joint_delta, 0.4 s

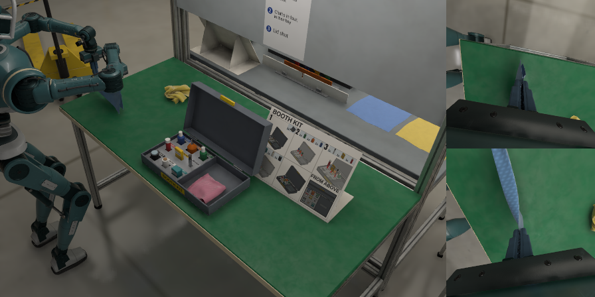R joints 92 31 -95 93 -88 85 -27, 481 -112 942, -1 1 -100, 100 -2 -1, 2. L joints 90 30 -93 92 -90 87 -28, 485 108 940, 0 0 -100, 100 -1 0, 3. Torso joints 390. Base. Camera -365 -1763 2094, 52 55 -65, 74 -68 1

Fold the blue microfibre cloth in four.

R500500500500500500500501 L500500500500500500500501 B500500500
